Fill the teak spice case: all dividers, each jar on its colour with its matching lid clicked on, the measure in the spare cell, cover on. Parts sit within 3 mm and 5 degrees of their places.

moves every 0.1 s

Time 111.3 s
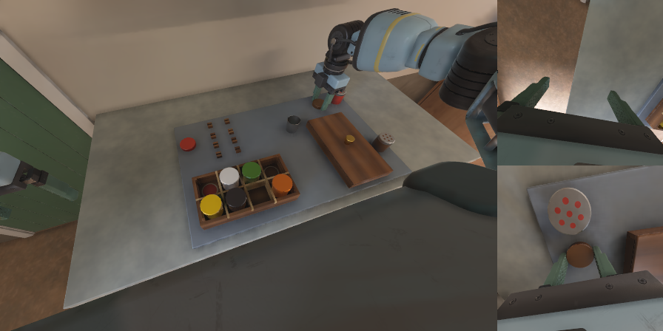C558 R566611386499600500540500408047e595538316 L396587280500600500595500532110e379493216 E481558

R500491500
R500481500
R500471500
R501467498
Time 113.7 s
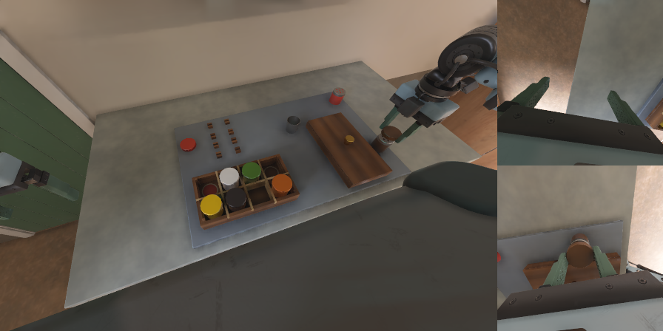C558 R602597336500600500540500408047e642539270 L396587281500600500595500532110e378493216 E481558

R500515501
R500513500
R500510500
R500510500
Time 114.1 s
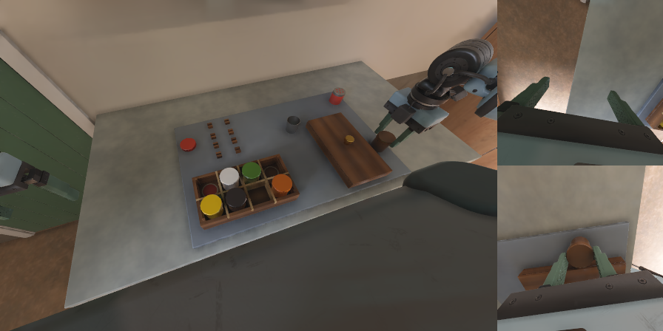C558 R602602337500600500540500408047e642539271 L396587281500600500595500532110e379493216 E481558

R500512500
hold
R501512499
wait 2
R501506500
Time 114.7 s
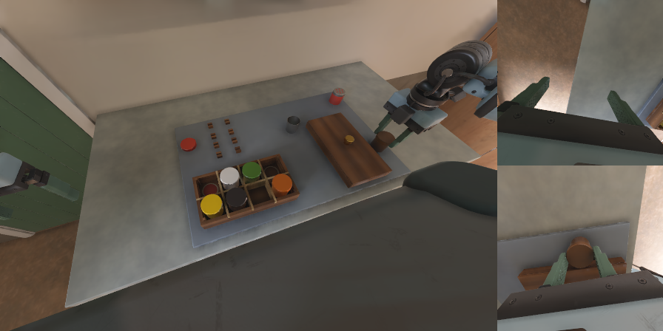C558 R602602337500600500540500408047e642539271 L396587281500600500595500532110e379493217 E481558

R501500500
R500494499500500500500
R499486499
R494474498500496500500
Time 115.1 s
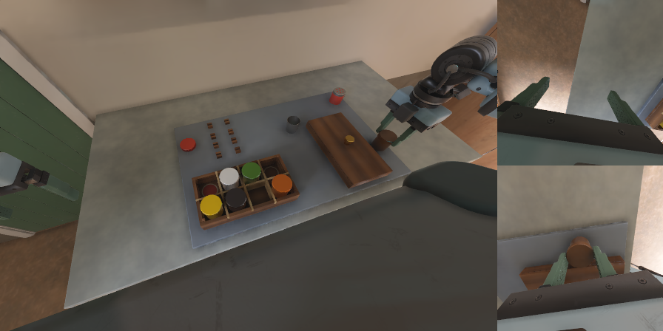C558 R602600336500600500540500408047e642539270 L396587281500600500595500532110e378493216 E481558

R487465496500492500500
R473468493500490500500
R461476489500490500500
R454486487500490500500
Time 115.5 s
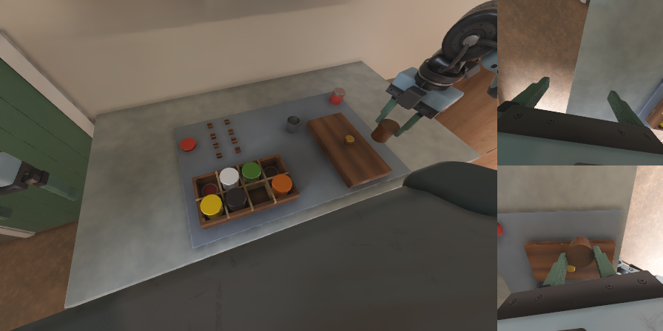C558 R591586333500600501552501415047e641537274 L396587281500600500595500532110e378493216 E481558

R452494486500490500500
R451499486499490500500
R450500486499490500500e482487527
R450500486500490500500e480485528
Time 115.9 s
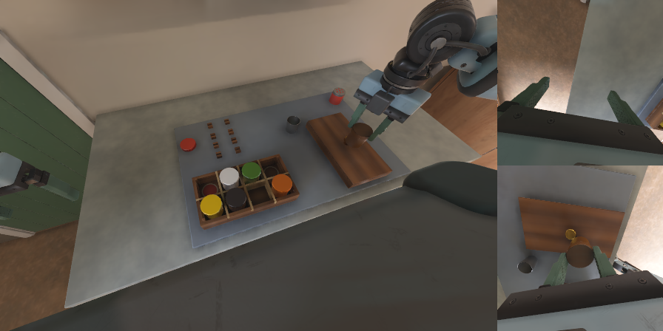C558 R569585327500600500565500424047e634533285 L396587281500600500595500532110e378493217 E481558

R451499486500490501500e476486529
R451500485500490501500
R450500486500490500500
R451500486500490500500
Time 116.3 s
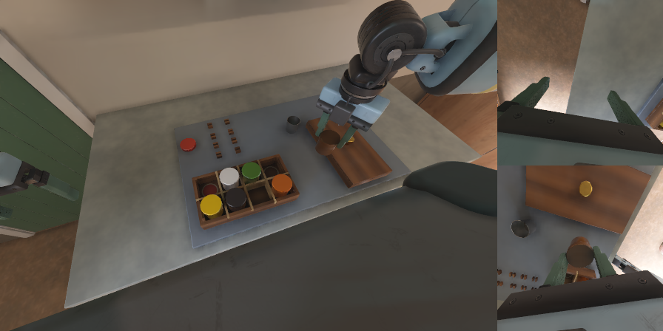C558 R550585321500600500574500433047e621527299 L396587281500600500595500532110e378493216 E481558

R451500486500490501500e462488528
R450500486500490501500e456487527
R452500486500490500500
R458503488500490500500
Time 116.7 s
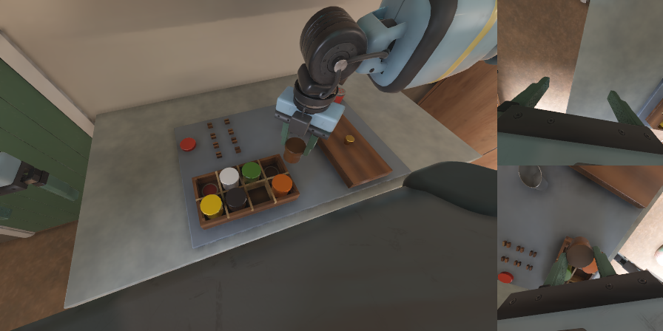C558 R525585314500600500585500447047e602522311 L396587280500600500595500532110e379493216 E481558

R466506491500491501500
R481504495500494501500
R494501498
hold
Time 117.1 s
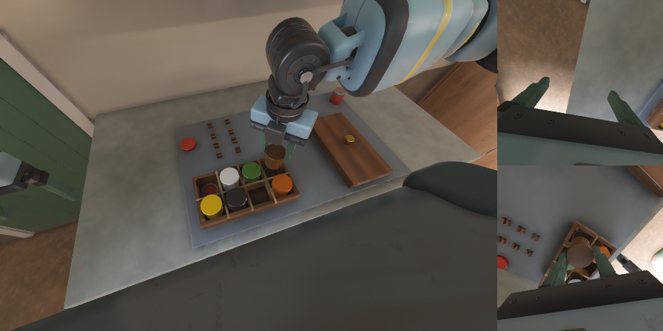C558 R516586311500600500589500455047e593522315 L396587280500600500595500532110e379493216 E481558

hold
R501516501
R500531501e497512503
R500532501 Le500500500
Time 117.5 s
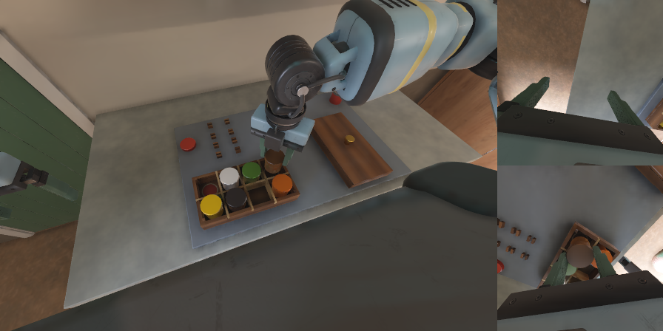C558 R516593311500600500589500455047e592524316 L396586280500600500595500532110e379493216 E481558

R500523500
R500513500
R501508500500500500511
hold
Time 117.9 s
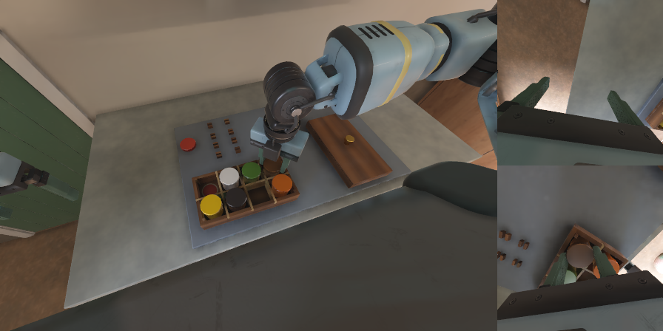C558 R516600311500600500589500455047e591528317 L396587281500600500595500532110e378493216 E481558

hold
hold
hold
hold
R500492500
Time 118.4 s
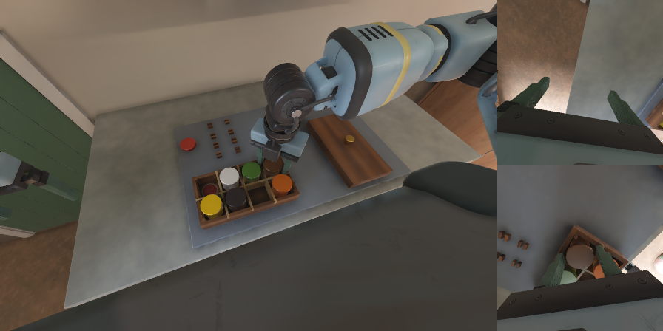C558 R516601311500600500589500455058e592528317 L396587280500600500595500532110e378493216 E481558

R497485501500502500500
R485485506500513500500
R471489511500524499500
R460493515500528500500
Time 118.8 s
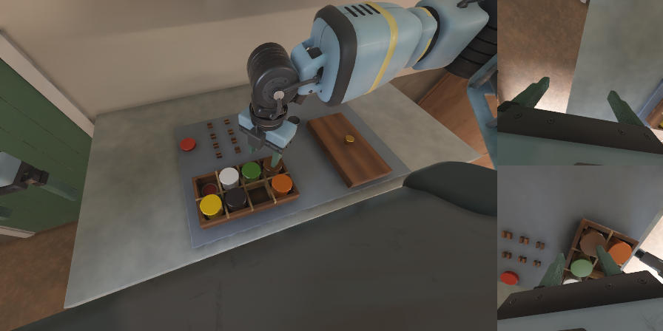C558 R507594315500600500576500435058e585525318 L396587280500600500595500532110e378493216 E481558

R455498518500529500500
R454500518500529500500
R453500518500529500500
R453500518501529501500
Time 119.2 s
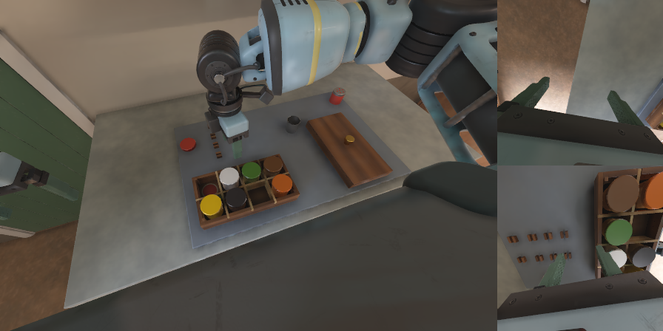C558 R489594322501600499545499411058e565526321 L396587280500600500595500532110e378493216 E481558

R453500519501529501500
R453500519501529500500e451500494
R453500518500529500500
R453500518501529500500
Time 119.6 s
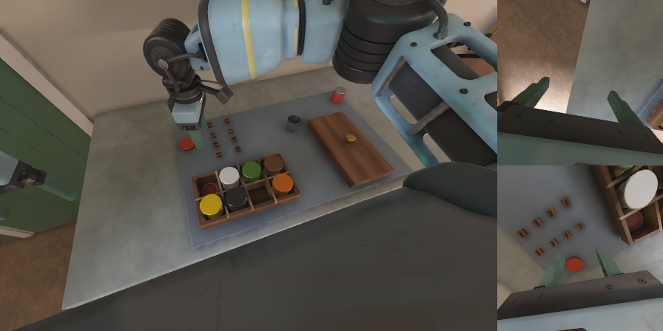C558 R466593331500600499496499400058e544526318 L396586280500600500595500532110e379493216 E481558

R454501518501529500500
R462508516501528500500
R472513512501526500500
R485511507501517501500
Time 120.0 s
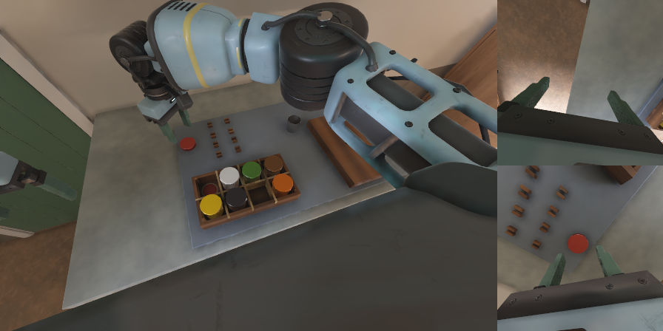C558 R452596336501600499460500408058e523532310 L396586280500600500595500532110e379493216 E481558

hold
hold
hold
R503517502e501506500 Le500495503
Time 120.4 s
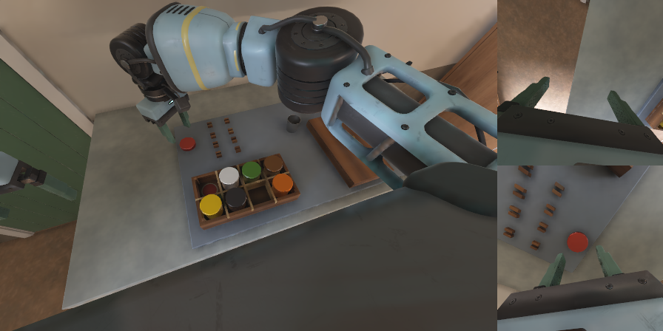C558 R450598337500600500455500411058e522533310 L396586280500600500595500532110e379493216 E481558

R506533503
R505533502
R502526500
R499512500
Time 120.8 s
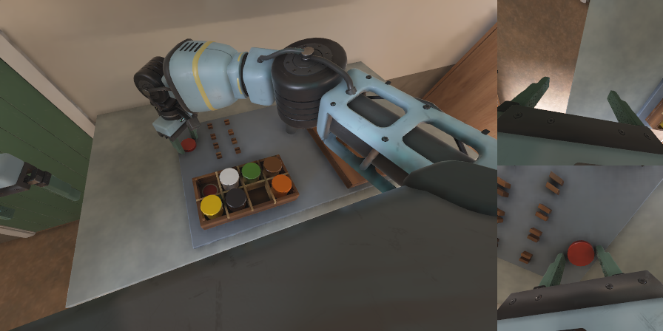C558 R452613338500600500455500411058e522541310 L396588281500600500595500532110e378493217 E481558

hold
hold
R501500500500500500479
hold
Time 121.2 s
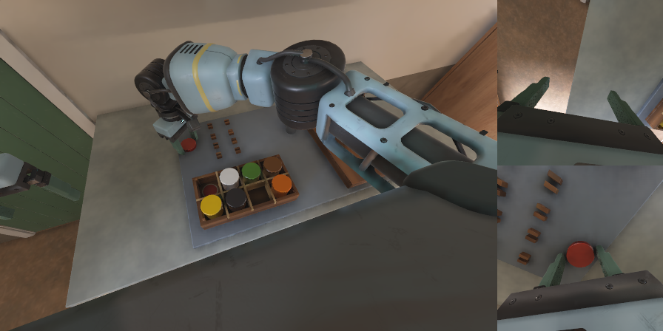C558 R452613338500600500455500411058e522541310 L396588281500600500595500532110e378493217 E481558

hold
hold
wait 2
R500494500
R500486500
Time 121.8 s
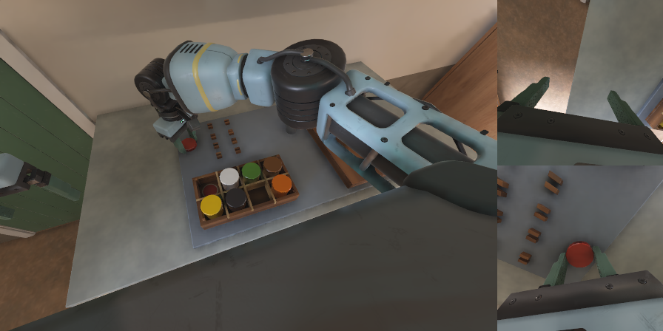C558 R452612338500600500455500411047e523541310 L396588281500600500595500532110e378493217 E481558

R505473502
R513464505
R527465511
R539473515
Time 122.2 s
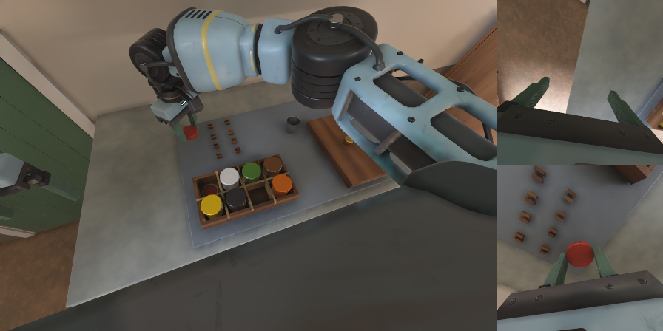C558 R458598341500600501455501411047e530532314 L396588281500600500595500532110e379493217 E481558

R547483518
R550492519
R550498520e544494510
R550500520e541494507
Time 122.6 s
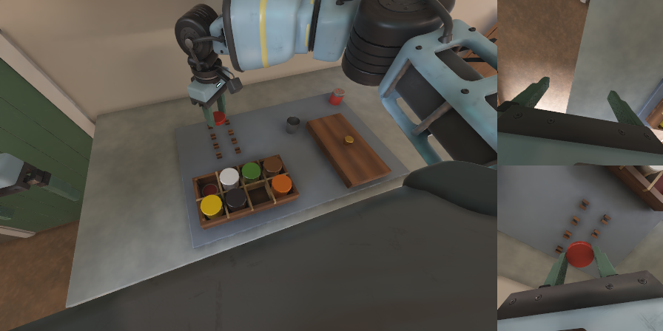C558 R477594348499600500455500411047e551528320 L396588281500600500595500532110e378493217 E481558

R550500520
R551500519
R551500519
R551500520
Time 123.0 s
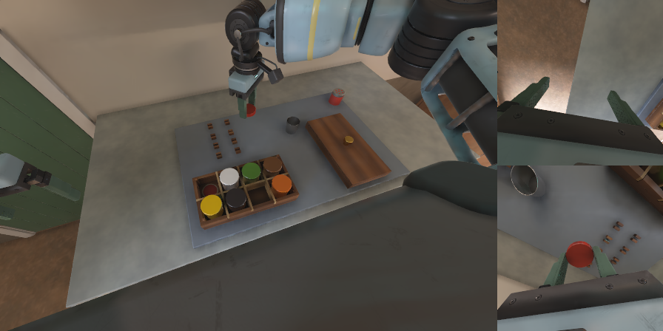C558 R502594358500600500455500411047e570527321 L396588281500600500595500532110e378493217 E481558

R550500520
R550500520
R550500519
R550501519e529500493
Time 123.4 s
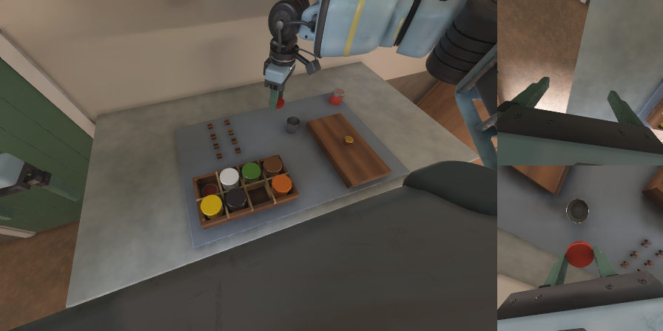C558 R525594367500600500455500411047e585528319 L396588281500600500595500532110e378493217 E481558

R550500520e525499493
R550500520e523500493
R550500520
R550500520
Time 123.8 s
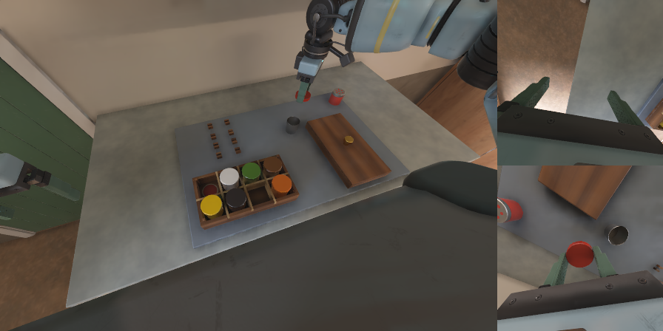C558 R547594376500600500455500411047e595529316 L396588281500600500595500532110e378493217 E481558

R550500519500500500500
R550500519
R550500520
R548500519500500500500
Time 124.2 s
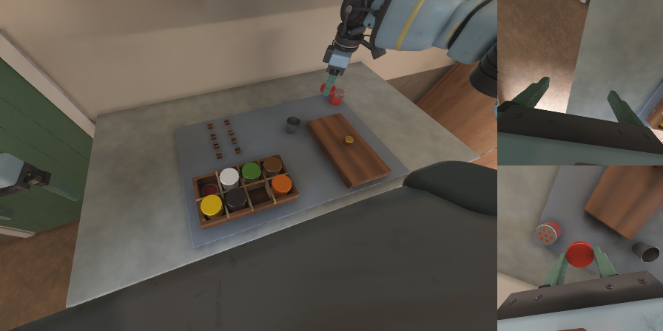C558 R570594384500600500455500411047e600531314 L396588281500600500595500532110e378493217 E481558

R543500517
R536500514500500500500
R521500509
R506500503
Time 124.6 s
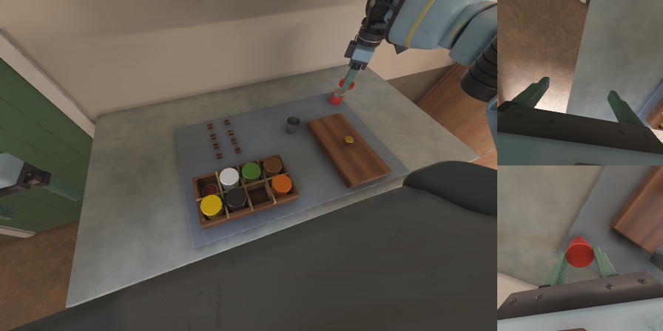C558 R585594390500600500455500411047e599533315 L396588281500600500595500532110e378493217 E481558

R500500500
hold
R499501501
R495509505
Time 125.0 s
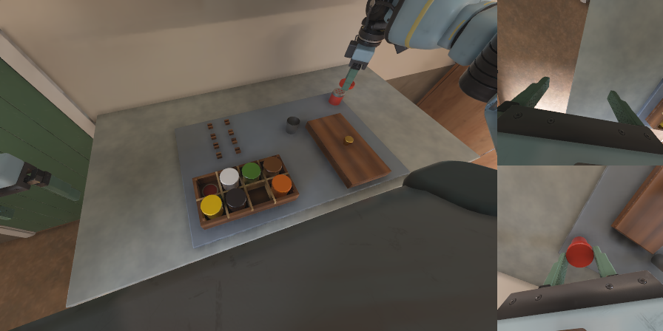C558 R585594391500600500455500411047e599533315 L396588281500600500595500532110e378493217 E481558

R492517509
R494518507
R498515502
R501512499
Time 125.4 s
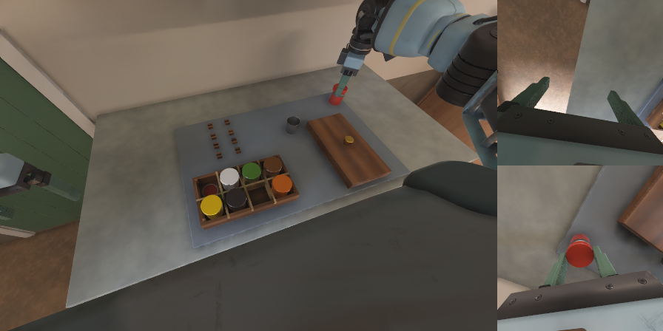C558 R583601393500600500455500411047e594537317 L396588281500600500595500532110e379493217 E481558

R501510499
R500512500
R500514500
R500514500
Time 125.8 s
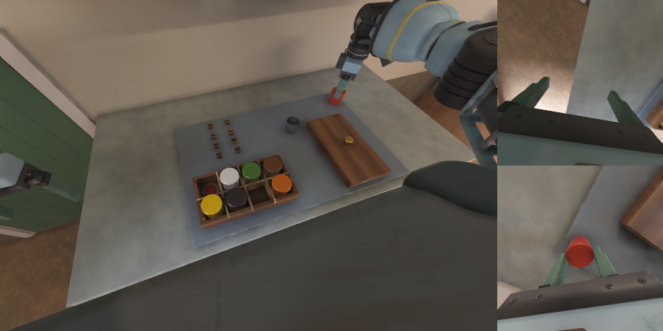C558 R583603393500600501455501411047e594539318 L396588281500600500595500532110e379493218 E481558

hold
hold
R501506500
R501499500
R500493500
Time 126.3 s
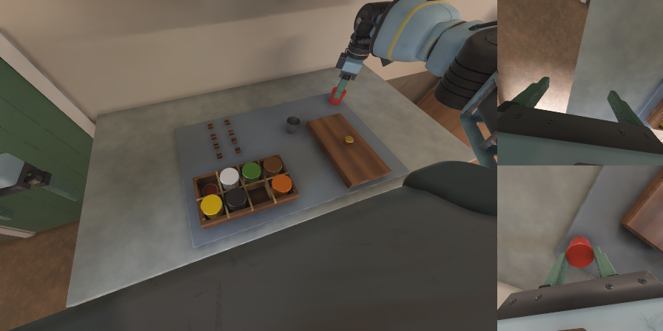C558 R583603393500600500455500410047e594538317 L396588281500600500595500532110e378493217 E481558

R499486499
R495473495
R488464490e513477493
R477467480e519475491
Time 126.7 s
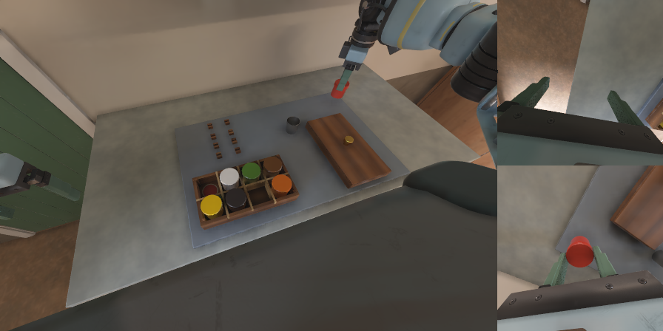C558 R581595391500600500455500411047e597532315 L396588281500600500595500532110e378493217 E481558

R467477470
R462487465
R460495464
R459499464
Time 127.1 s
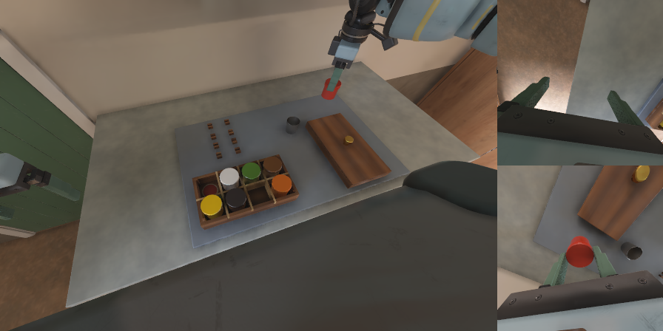C558 R564586376500600501455500411047e605526311 L396588281500600500595500532110e378493217 E481558

R458500465500500500500
R458500465
R458500464e493494503
R459500464e490492504
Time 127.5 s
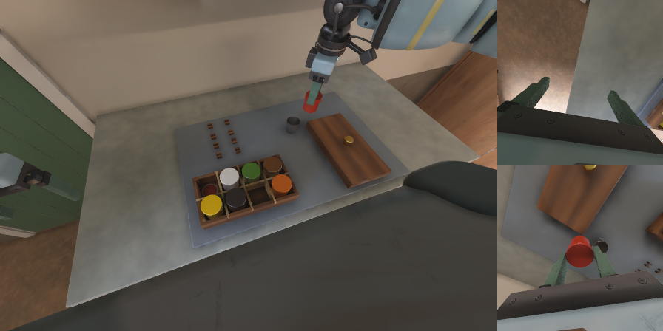C558 R546586360500600501455501411047e605525311 L396588281500600500595500532110e378493217 E481558

R459500465500500500500
R459500465
R458500464
R459500464
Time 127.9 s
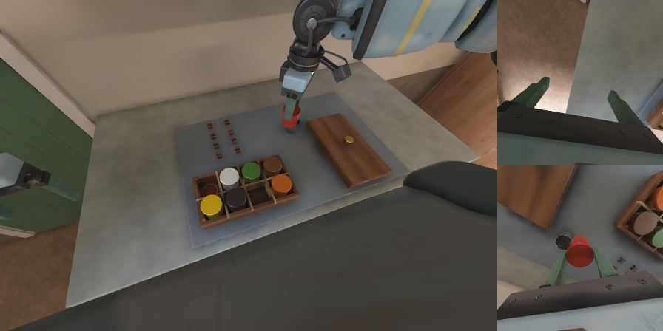C558 R527586344500600501455501411047e598522313 L396588281500600500595500532110e378493217 E481558

R459500465e472492509
R459500465
R459500465500500500500
R459501464
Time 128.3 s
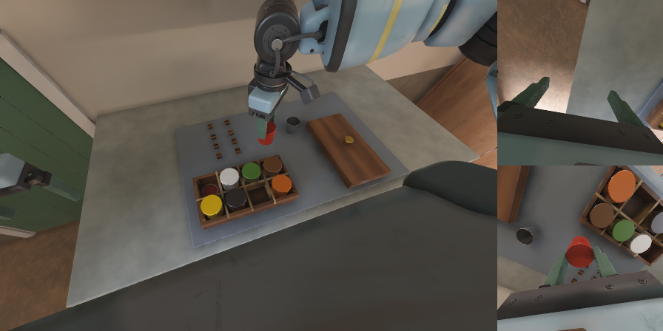C558 R509586328500600500455500411047e585520317 L396588281500600500595500532110e378493217 E481558

R458500465
R459499465500500500500e459494504
R459499465e457492501
R459499465e456495499
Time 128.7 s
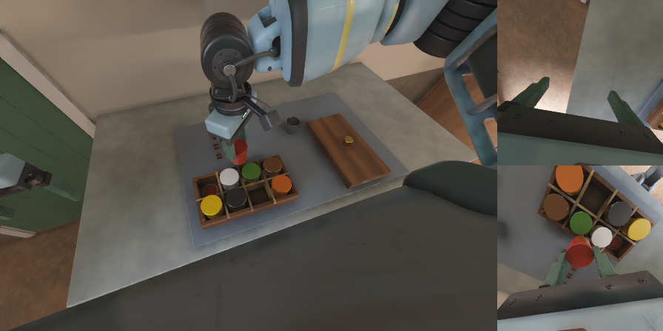C558 R491586312500600500455500411047e566517319 L396588281500600500595500532110e378493217 E481558

R460501465e456498497
R465503469e459499495
R471506476
R484504487
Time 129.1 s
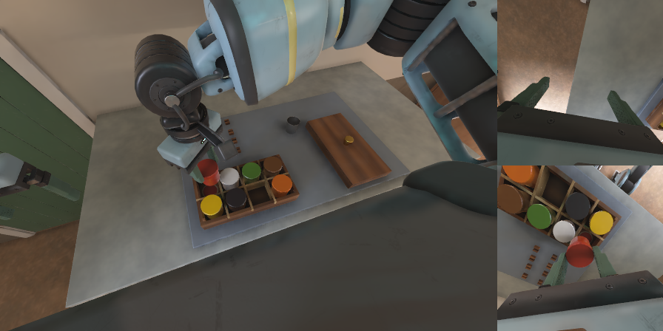C558 R475587299500600500455500411047e549517317 L396588281500600500595500532110e379493217 E481558

R495501496
hold
hold
R500516500
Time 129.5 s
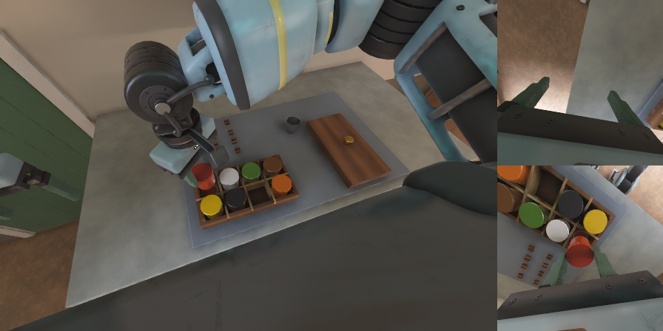C558 R474587298500600500455500411047e547517317 L396588281500600500595500532110e378493217 E481558

R500532500
R500532500
R500523501
R500514501
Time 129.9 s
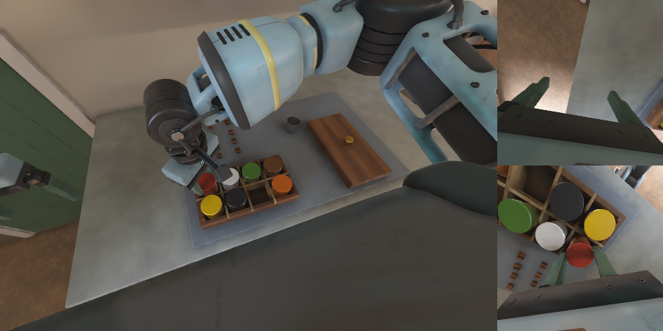C558 R474599297500600500455500411047e546524318 L396588281500600500595500532110e378493217 E481558

R500506500500500500510
R500502500
hold
R500500500
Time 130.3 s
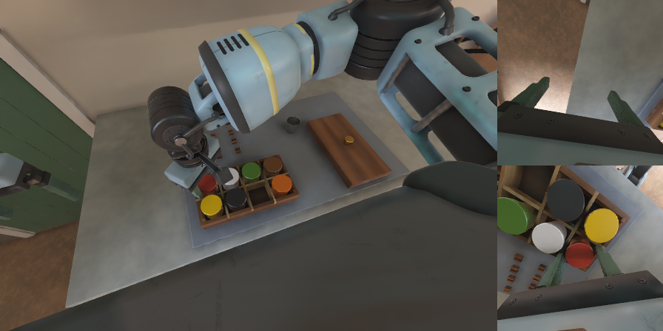C558 R474602298500600500455500411057e545525318 L396588281500600500595500532110e378493217 E481558

hold
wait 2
R500492500
R502485502
R512484511
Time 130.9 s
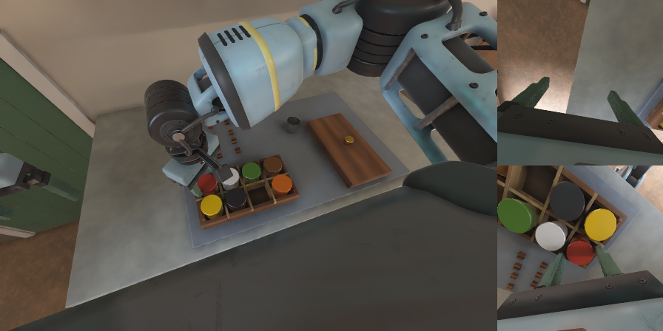C558 R474599298500600500455500411057e546523318 L396588281500600500595500532110e378493217 E481558

R524488521500500500495e530491504
R533494530e538492504
R537498534e542500504
R539500535e543502502
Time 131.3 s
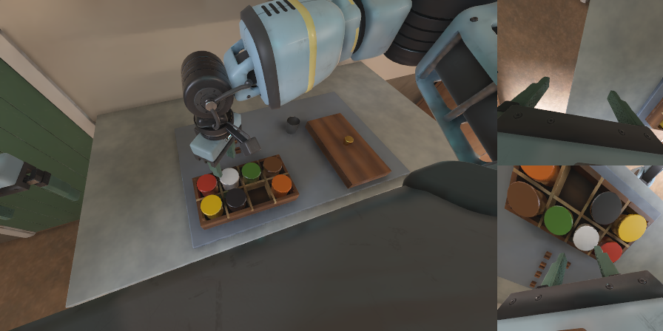C558 R487595310500600500455500411052e562521320 L396588281500600500595500532110e378493217 E481558

R539501535
R538499535
R538500535
R539500535
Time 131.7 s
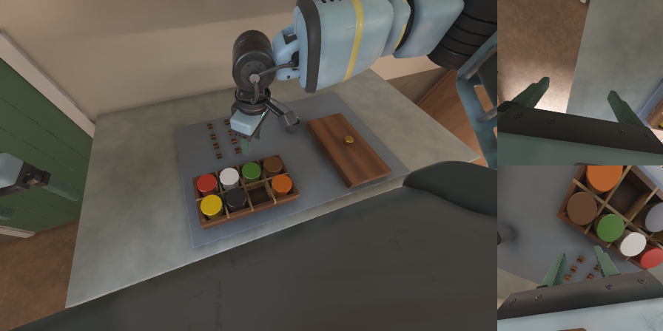C558 R504595326500600500455500411052e580523319 L396588281500600500595500532110e378493217 E481558

R539500535e532502493
R538500535e527502493
R537500535500500500500e524504493
R538501535e522505493
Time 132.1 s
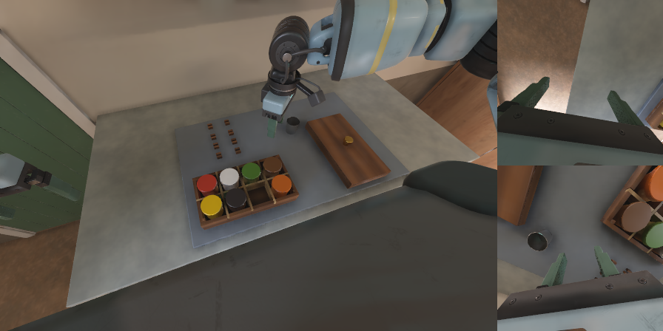C558 R521595342500600500455500411052e593524316 L396588281500600500595500532110e378493217 E481558

R538501534e520505493
R532507529500500500500e514505495
R524513522e508508498
R512509512
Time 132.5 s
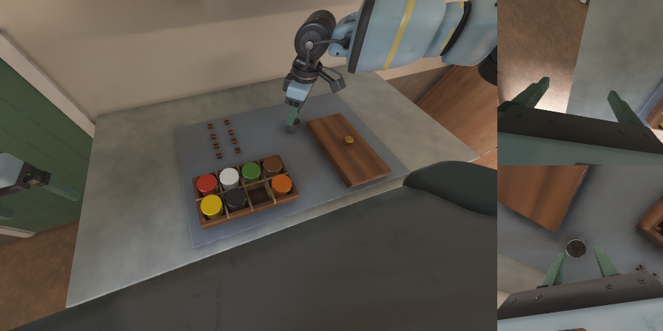C558 R536598355500600500455500410052e599527314 L396588281500600500595500532110e378493217 E481558

hold
hold
hold
R498506499
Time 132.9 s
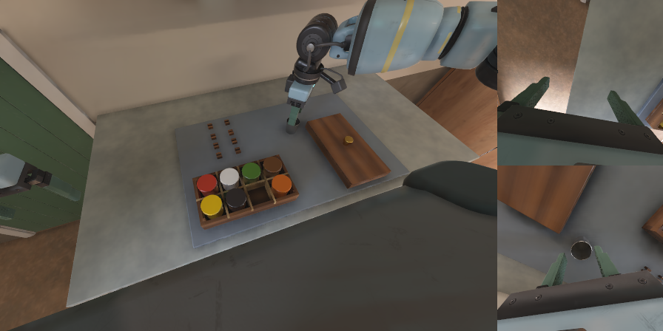C558 R537599356500600500455500411052e600528314 L396588281500600500595500532110e378493217 E481558

R497512498
R498513499
R500509500
R500504500
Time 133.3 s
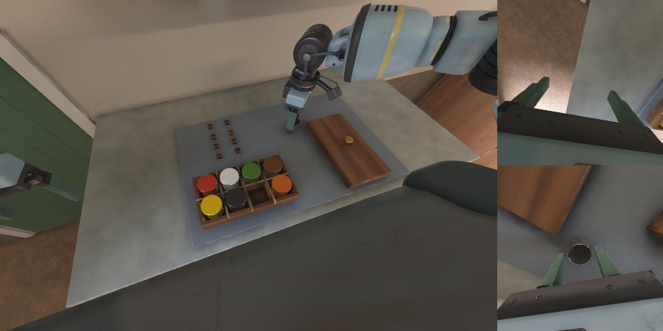C558 R536604355500600500455500411052e599530314 L396588281500600500595500532110e378493217 E481558

hold
hold
R500500500500500500478
hold
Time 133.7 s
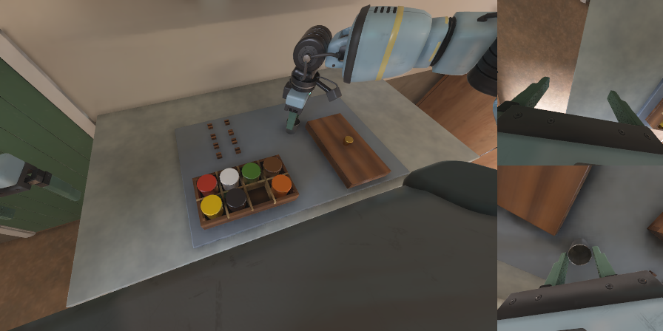C558 R536604355500600500455500411045e599530314 L396588281500600500595500532110e378493217 E481558

hold
hold
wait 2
R500495500
R500487499
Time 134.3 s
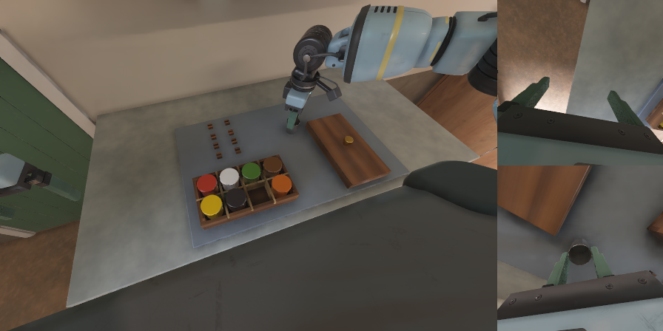C558 R536603355500600500455500411040e599530314 L396588281500600500595500532110e378493217 E481558

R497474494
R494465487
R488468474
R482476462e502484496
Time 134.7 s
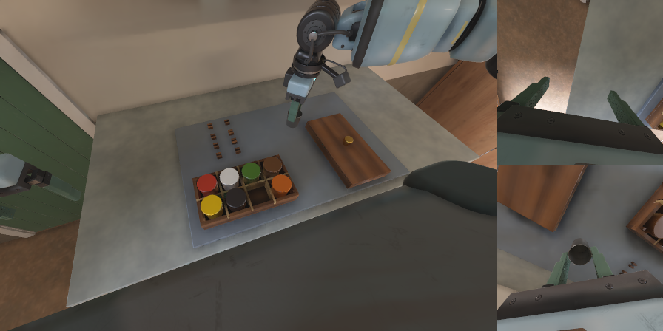C558 R533591349500600500455500411040e601525313 L396588281500600500595500532110e378493217 E481558

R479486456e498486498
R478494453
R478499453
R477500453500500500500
